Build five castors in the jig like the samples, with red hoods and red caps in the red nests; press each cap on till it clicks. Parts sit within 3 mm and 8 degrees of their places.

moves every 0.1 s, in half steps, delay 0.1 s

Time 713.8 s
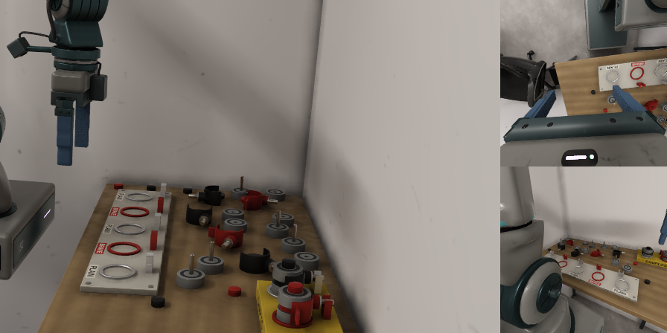C514 R442573534499600500499500600110e387485596

hold
R500506500
R500520500e500518500
R500536500e500536500
R501550502e500548500
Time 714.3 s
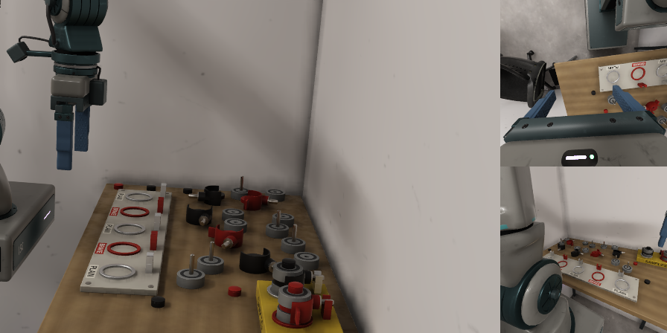C514 R442575534499600500499500600110e387486596

R500552500e504546501
R500550500e504544501
R499540498e497542499
R500524500e491538499
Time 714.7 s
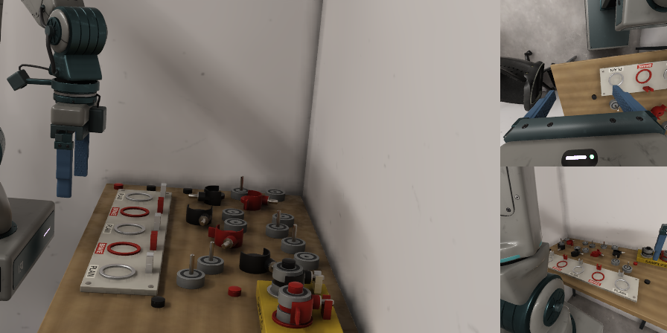C514 R442586535499600501499499600110e388495596

hold
hold
hold
hold
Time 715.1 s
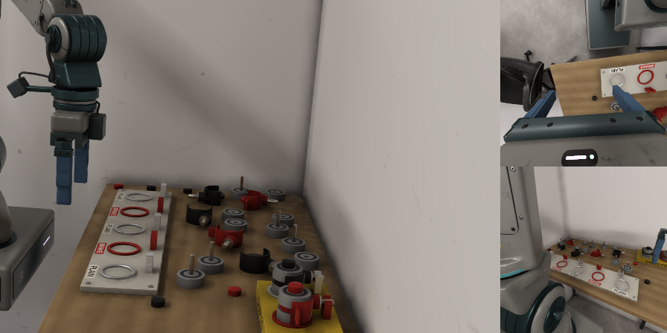C514 R443587535499600500499500600110e387500596

hold
R502500499
R512502504498500501500
R529506511496500501500
R550510521494500500500
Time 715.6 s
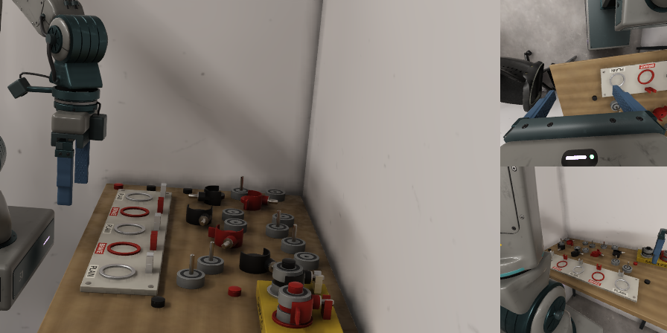C514 R443588535499600500499500600110e387500596

R567516529494500500500
R579526538494500500500e550506510
R589536549494498500500e557508506
R594546556e560512502
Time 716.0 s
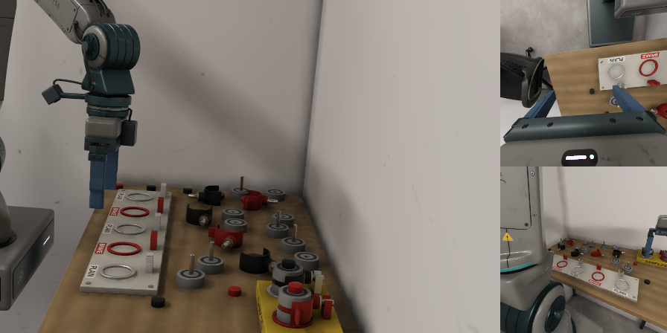C514 R456591540498600496499504600110e396501598

R593554567e564514501
R589560573501500497500e561518498
R579558574505500496500e556518495
R565556571508500497500e551518493
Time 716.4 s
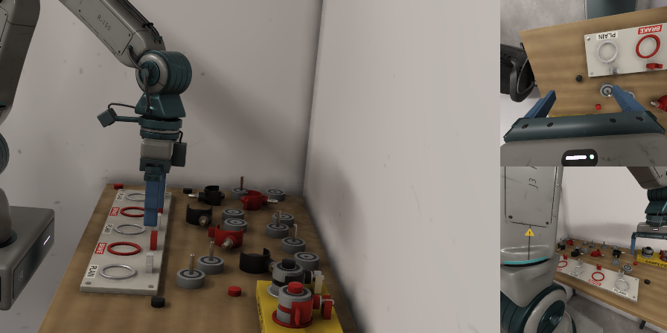C514 R475602553498600494498506600110e408504598

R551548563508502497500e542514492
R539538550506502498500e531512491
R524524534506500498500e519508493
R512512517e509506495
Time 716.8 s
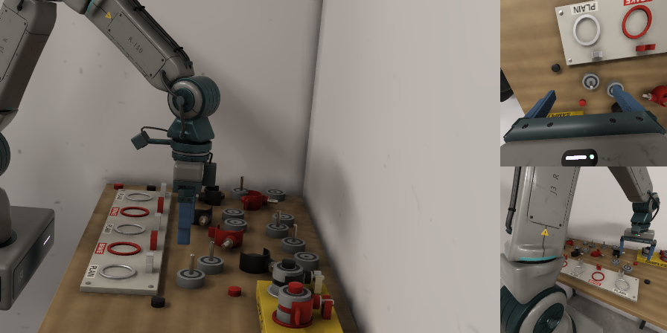C514 R486612565500600499499501600110e417507597

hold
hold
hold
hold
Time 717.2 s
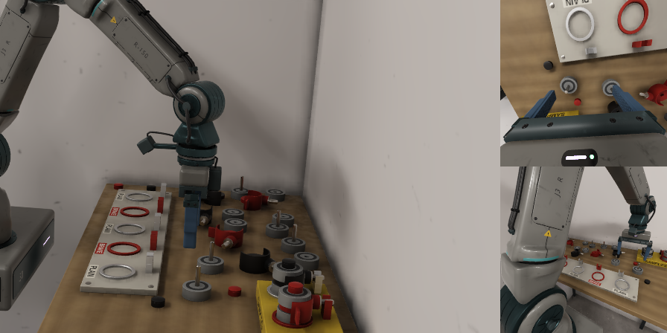C514 R488613568500600500499500600110e418508596

R504508488500500500460
R511518477500500500460
R515536469500502500460
R514548472500502500460
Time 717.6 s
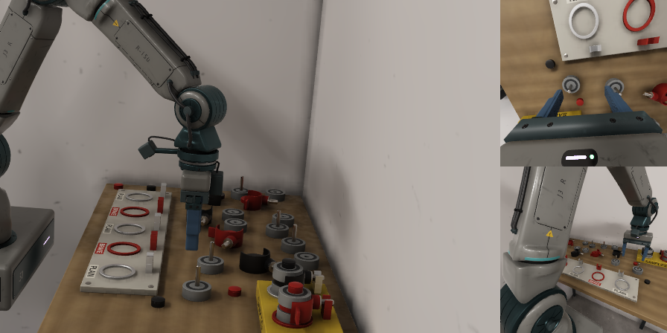C514 R489616565500600500499500600070e420509595

R509554482498500501460
R504550492497500499487
R500540500
R501544502503500501500
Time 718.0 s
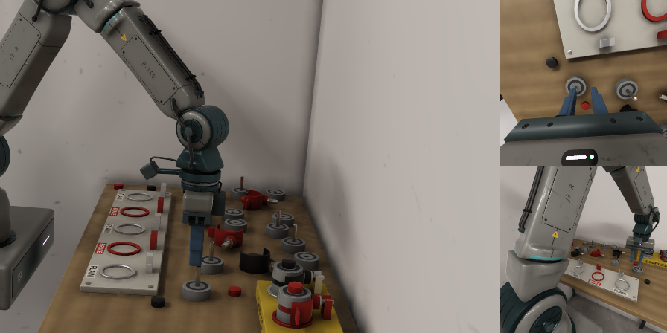C514 R490623561502600498500502600027e426512593

R501546502
R501546502506500504472
hold
R493546505
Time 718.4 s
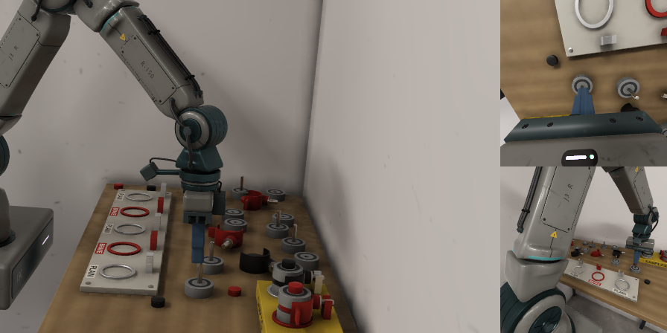C514 R491623561503600497500503600000e426512593

hold
hold
hold
R506504498500500500500
hold
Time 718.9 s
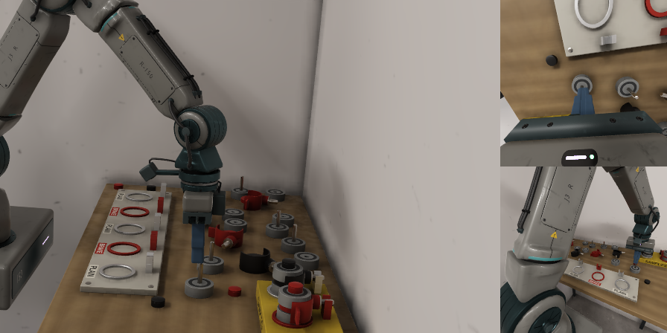C514 R491623561504600498500502600000e426512593

R504504499
hold
hold
hold
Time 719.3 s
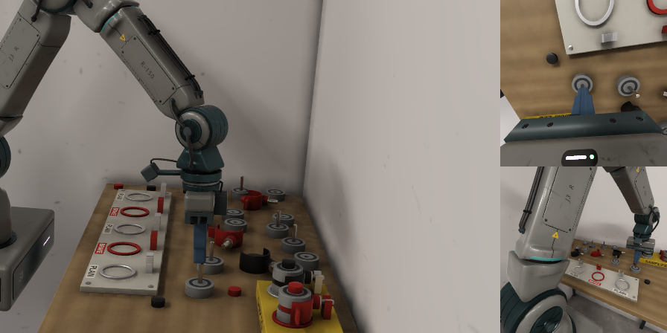C514 R492623561504600498500502600000e426512593

R500500500500500500500
hold
hold
hold
R500500500500500500528
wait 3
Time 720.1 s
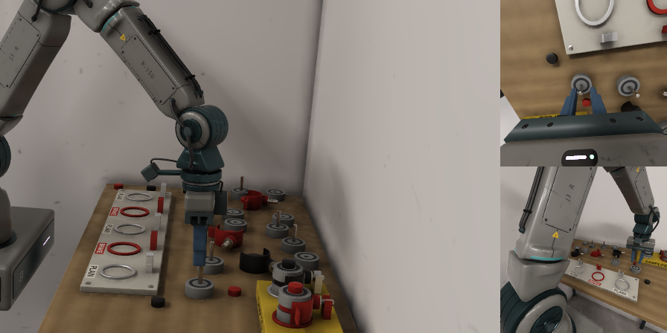C514 R492623561504600498500502600028e426511593

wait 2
R492508503503500508500
R487512506503500509500
R489494506
R495466504
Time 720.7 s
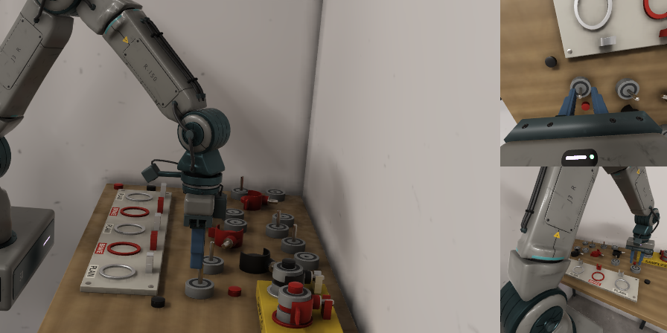C514 R491624561500600499500501600028e427512593

R498456501
R501468497
R501484497
R500494500
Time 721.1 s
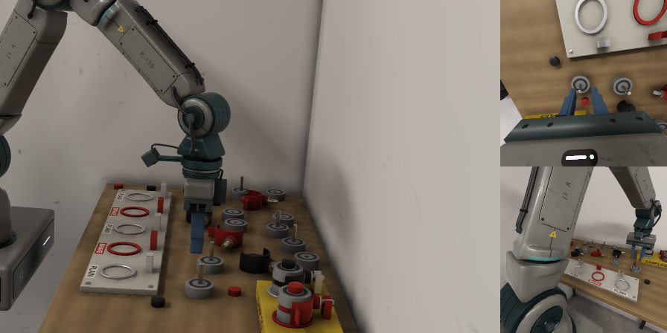C514 R491617561500600499500501600028e423510594

hold
hold
hold
R508514493
R516528486
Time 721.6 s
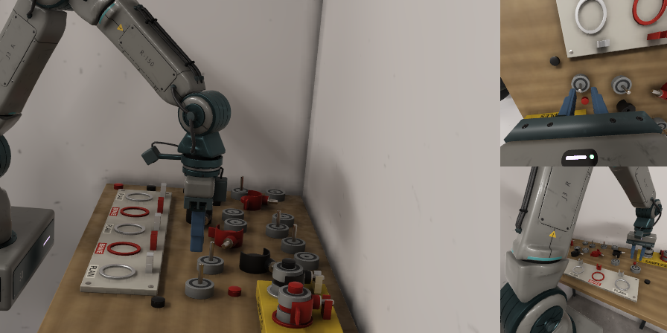C514 R491617562500600499500501600028e423510594

R514546487
R507552491502500499500
R501546497
R502532499
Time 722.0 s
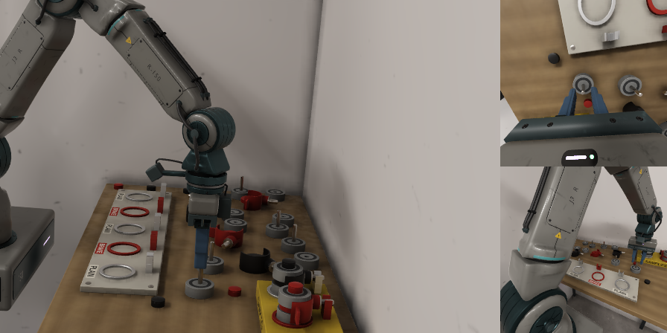C514 R493624559500600500500500600028e429513592

hold
R500504500
hold
R500500500500500500472
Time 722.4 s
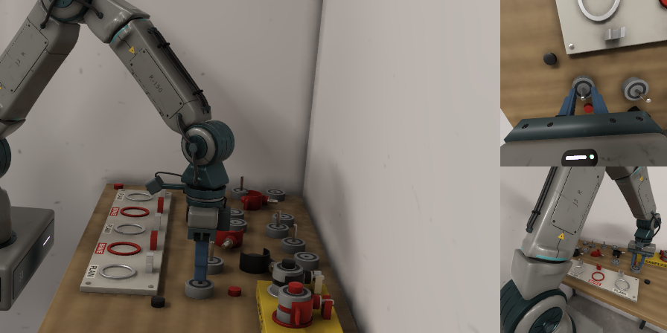C514 R493629559500600500500500600028e431515591

hold
hold
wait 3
R496484499
R487468500
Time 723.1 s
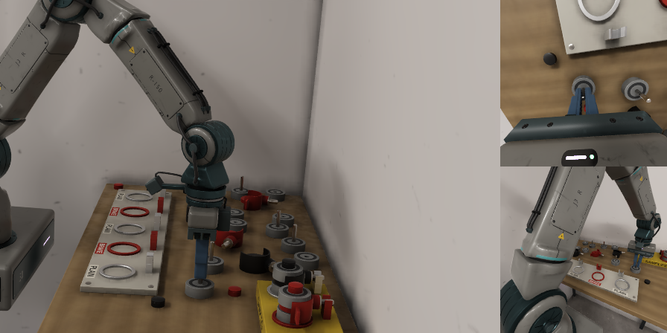C514 R493629559500600500500500600006e431515591

R466450501
R444444503
R424442501
R411450501
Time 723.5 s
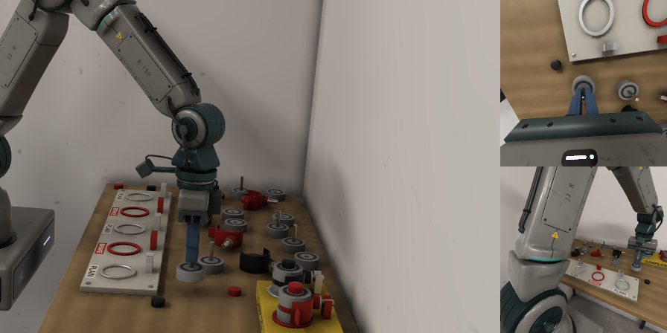C514 R487620560501600500500500600006e422510593

R405464501
R404482504
R422516502
R446544502
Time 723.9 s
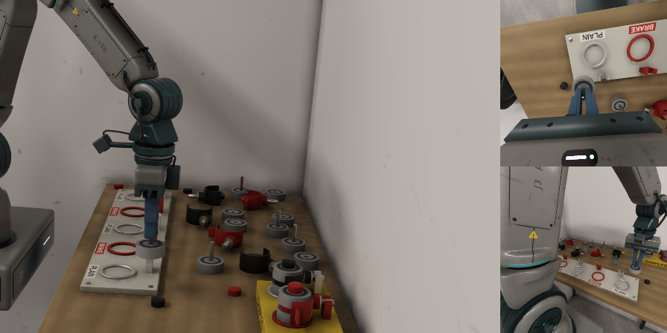C514 R468612560501600500500500600006e404503595

R475552500
R489538500
R497520499
hold
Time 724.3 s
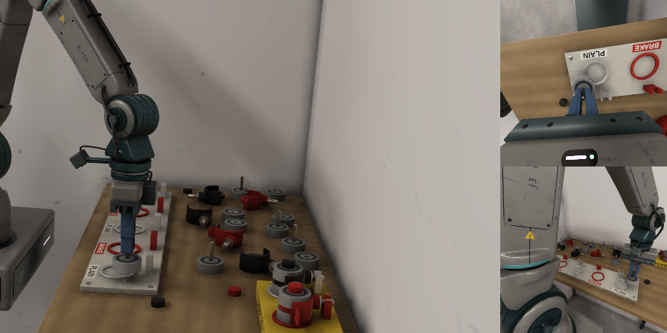C514 R461621561500600500500500600006e404503595

hold
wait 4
R491502516
R481504530
R473508539
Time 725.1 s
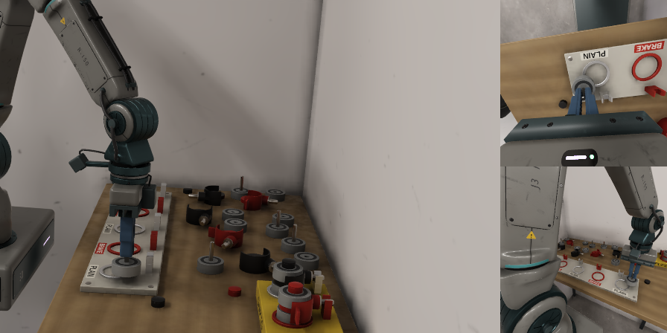C514 R460622561500600500500500600006e405503595

R476512536499500498500
R484518522
R493516509
R498510501
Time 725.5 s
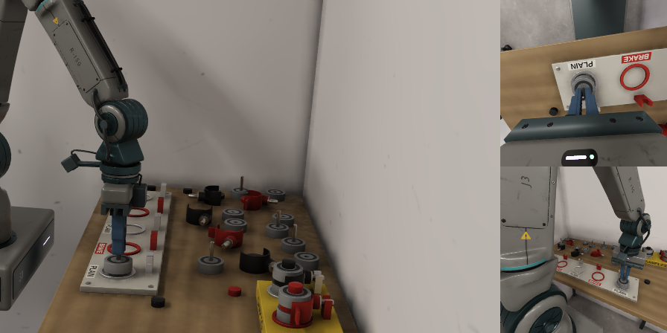C514 R456624568501600500500500600006e401502597

hold
hold
R500500500500500500518
hold
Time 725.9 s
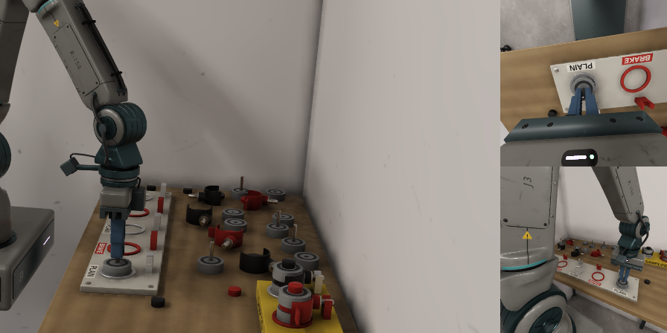C514 R456625568501600500500500600006e402502596

hold
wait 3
R500482500
R502458499
R503428501
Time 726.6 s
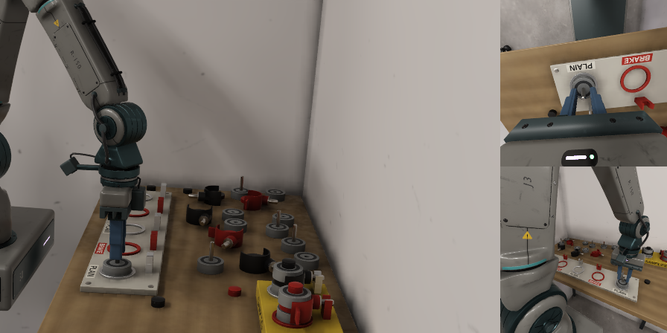C514 R456625568501600500500500600024e401502597

R505410502
R513396506
R525400510500504500492
R552436522501520502500
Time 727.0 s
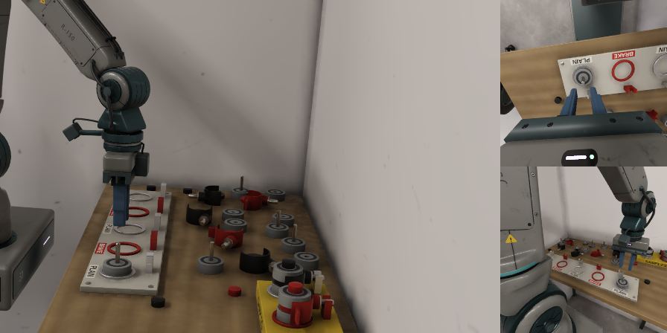C514 R457607569501600500500500600024e389500599

R580478534503538501500
R599516540503552501500
R599534542502560499500
R599540542500564500500
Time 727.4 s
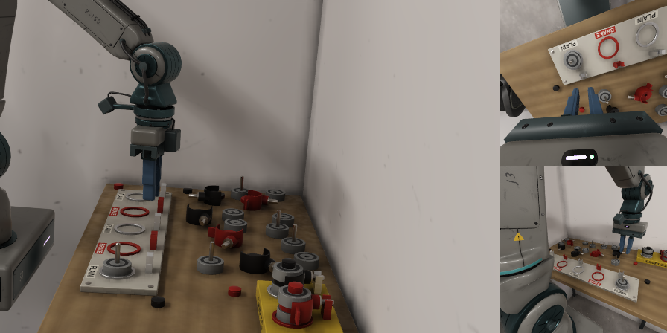C514 R471600574501600500522500597016e396501599

R599540542502564499500
R599540542502564499500
R597540542502566499500
R599540542500566500500
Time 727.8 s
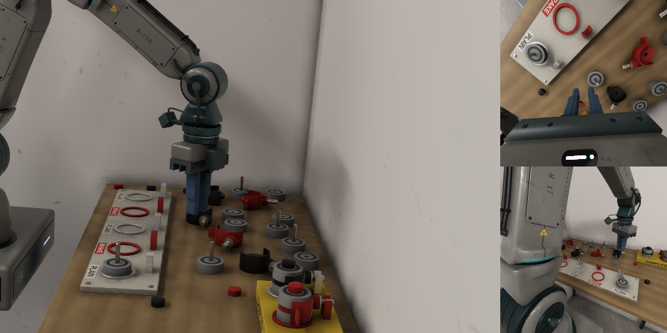C514 R491608582500600500562500578016e416506600

R599540540499564498500
R592538538499554498500
R582534535501544497500
R564526526502528499500
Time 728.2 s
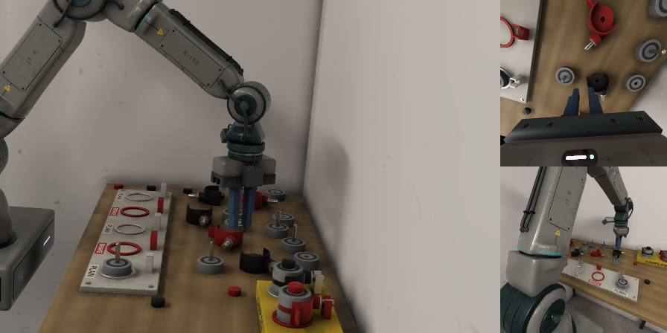C514 R511616591500600499590501545016e434516605

R541516515
R520506508
R506502504499500498500
R500500500
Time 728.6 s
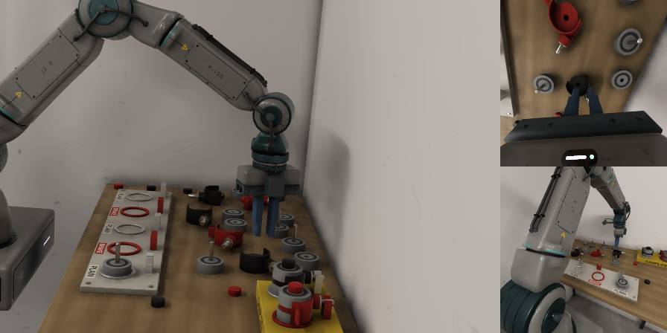C514 R521620594499600500594501533016e442522608

R499500498
hold
hold
hold
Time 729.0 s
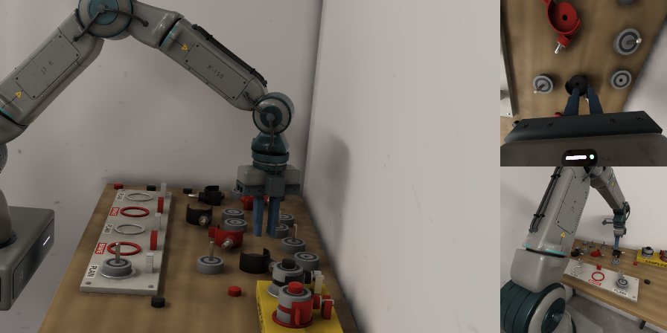C514 R521620594500600500594500533016e442522608

R507512502
R513526502
R516542503
R511544500
R504538501
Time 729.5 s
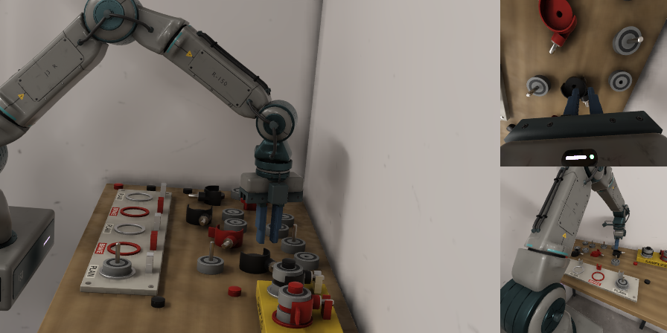C514 R523625595500600500594500533016e445525608

R502524499
R500512500
hold
hold
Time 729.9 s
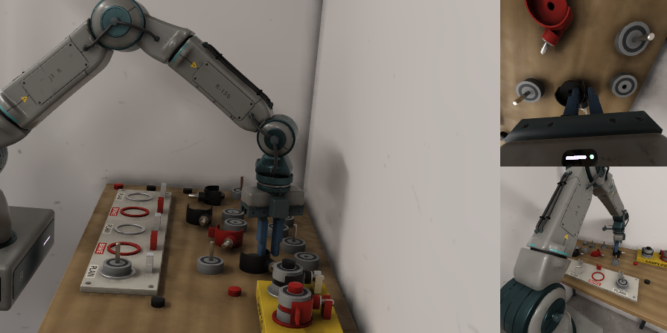C514 R523631595500600500594500533016e448527608

R500500500500498500484
hold
hold
hold
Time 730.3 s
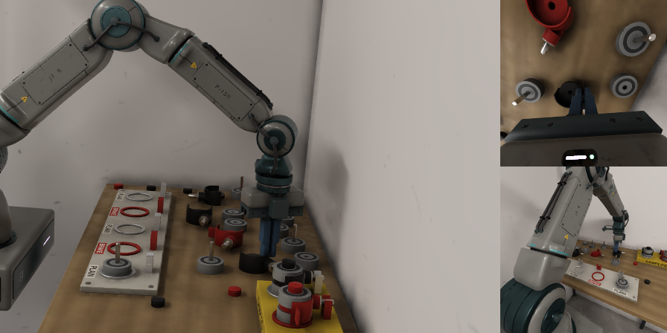C514 R523631595500600500594500534004e448527608

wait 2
R497480499
R493458498
R474434492
R452426485500494500500
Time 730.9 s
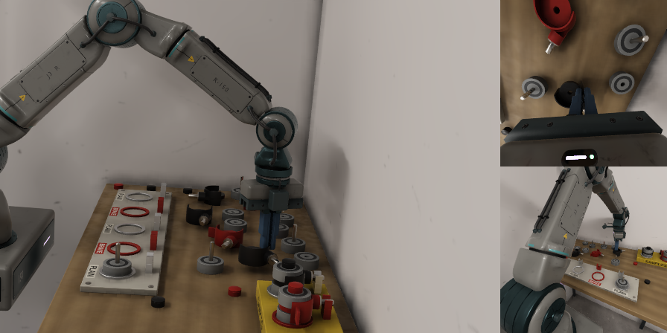C514 R522625595500600500594500534004e446526608

R424436476500474500500
R405456470500454500500
R393478465499440503500
R390488464499434503500
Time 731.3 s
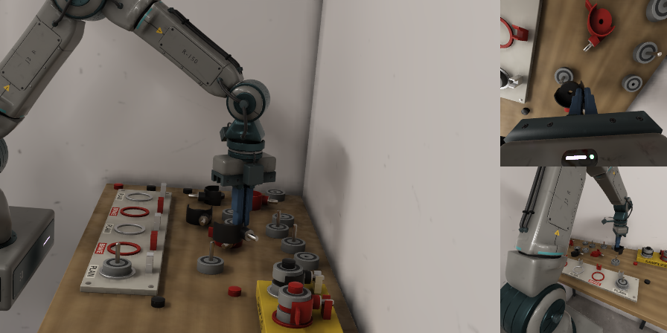C514 R506614590501600500585499553004e432514605

R388494465499432503500
R388494465498430501500
R389494467498430501500
R391496466498432501500
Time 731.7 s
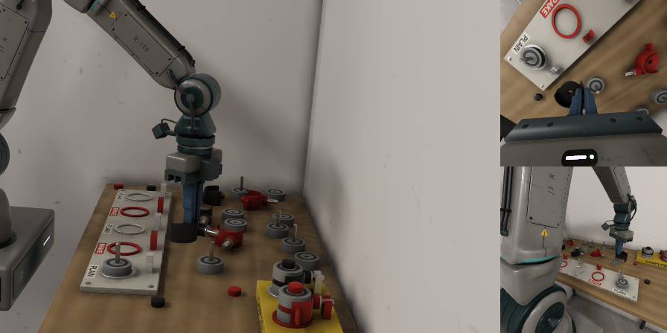C514 R484612583501600500550500587004e414506600

R397498466499440503500
R407502469499450503500
R431506478501466502500
R455510486
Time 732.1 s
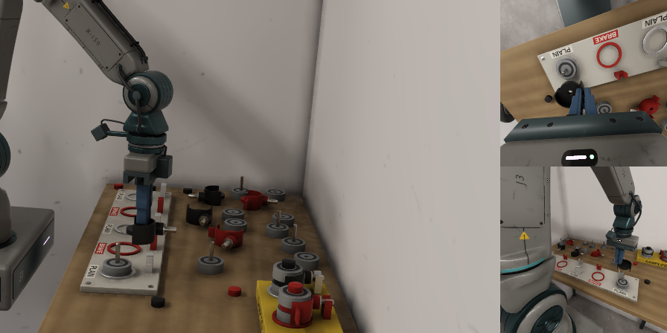C514 R463612577500600500513500599004e397501599

R479508495500496500500
hold
R500500500
hold
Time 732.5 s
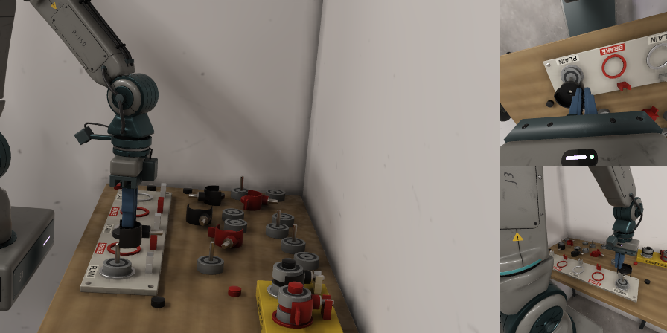C514 R459614576501600500509500600003e393501599

hold
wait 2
R490506495503502501500
R480514492
R483518493503502501500
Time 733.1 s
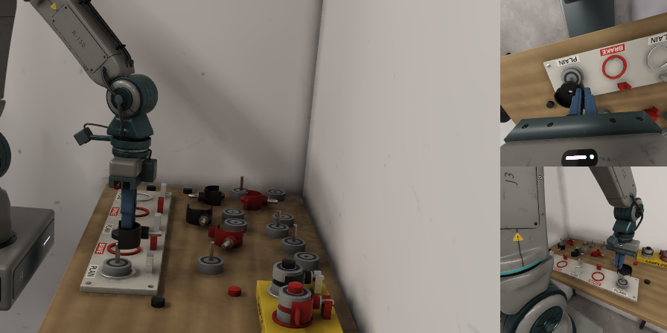C514 R458614575500600501510499600003e393501599

R493518498
R500524500
R500528500
R500532500
